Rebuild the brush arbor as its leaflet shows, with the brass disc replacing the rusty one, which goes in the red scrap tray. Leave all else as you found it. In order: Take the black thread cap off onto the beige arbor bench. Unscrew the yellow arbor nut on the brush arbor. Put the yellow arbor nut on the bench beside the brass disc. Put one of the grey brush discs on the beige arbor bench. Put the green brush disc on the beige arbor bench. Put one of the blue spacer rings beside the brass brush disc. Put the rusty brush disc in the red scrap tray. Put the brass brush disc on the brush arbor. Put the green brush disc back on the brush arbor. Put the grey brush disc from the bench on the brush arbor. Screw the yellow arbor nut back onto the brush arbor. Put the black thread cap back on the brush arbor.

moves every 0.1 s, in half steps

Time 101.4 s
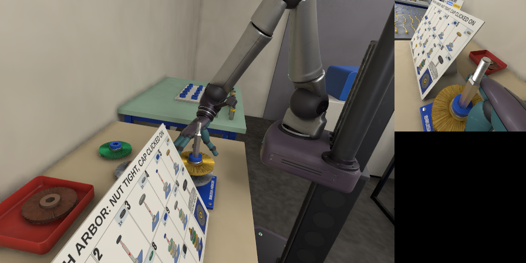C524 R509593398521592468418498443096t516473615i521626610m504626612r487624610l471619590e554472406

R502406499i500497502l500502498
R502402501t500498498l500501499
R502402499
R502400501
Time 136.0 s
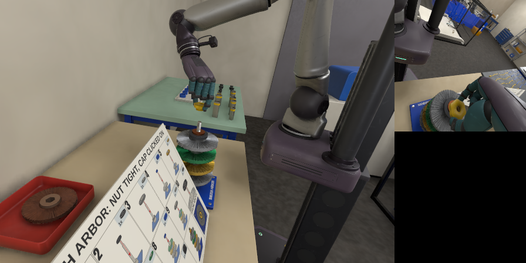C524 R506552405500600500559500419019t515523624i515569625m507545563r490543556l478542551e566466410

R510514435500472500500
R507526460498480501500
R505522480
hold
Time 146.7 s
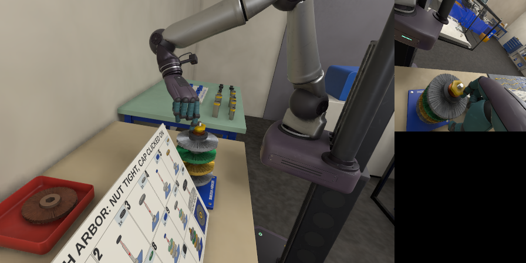C524 R496566404499600499566500425032t515516624i513581625m507544574r490540566l479539560e551474405

R560500549i503488500
R575502516e542476502
R562502476i501503500
R533502449i500505500
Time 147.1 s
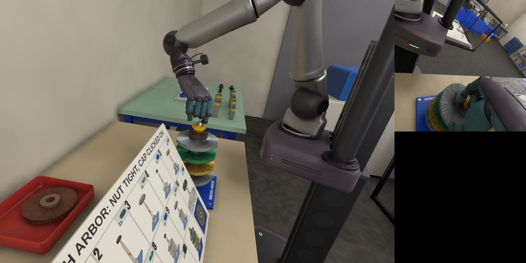C524 R506566407500600500567500426026t515516624i516570624m507544574r490540566l479539560e557471407

R503500439i499507501
R472500446i499509501
R446500457i498509501
R437502489i498500500
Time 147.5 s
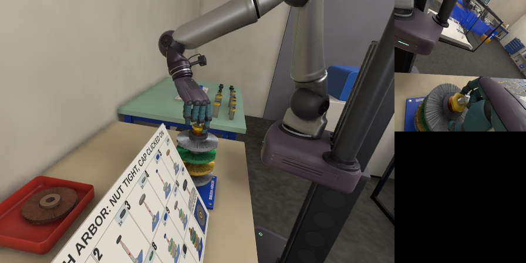C524 R502566399500600500568500427034t515516624i516585626m507544574r490540566l479539560e556471404

R445500524i497495500e455526496
R471498552i498493500e470516504
R500498565i499491500
R532498560i502489500
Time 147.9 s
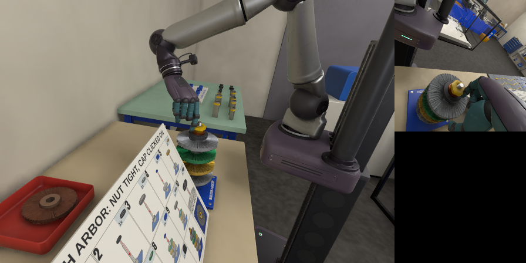C524 R496566404499600499567500425033t515516624i512583625m507544574r490540566l479539560e551474404

R560500551i503487500
R576502518
R562502478i501503500
R533502449i500504500
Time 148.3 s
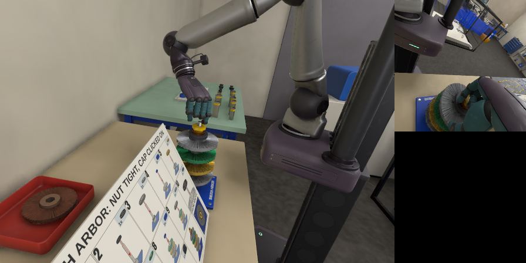C524 R506567407500600500567500426026t515516624i516570625m507544574r490540566l479539560e557471407

R503500439i500506500
R471500444i499509501e485514475
R445500455i498510501
R436502487i496501500
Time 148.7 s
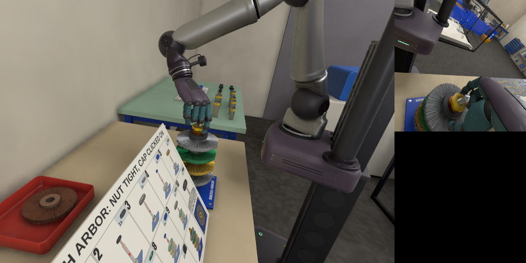C524 R502567399500600500568500427033t515516624i516585626m507544574r490540566l479539560e556472404

R445500524i497495500
R471498552i498494500
R500498566i500492500
R537498572i502490500e511488518
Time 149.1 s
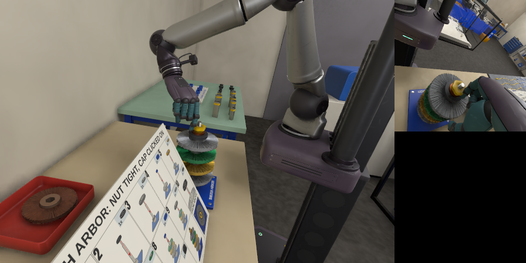C524 R496567405500600500567500426030t515516624i513578625m507544574r490540566l479539560e551474405

R569500567i502492500
R586500523
R578500473i501503500
R540496430i500503500
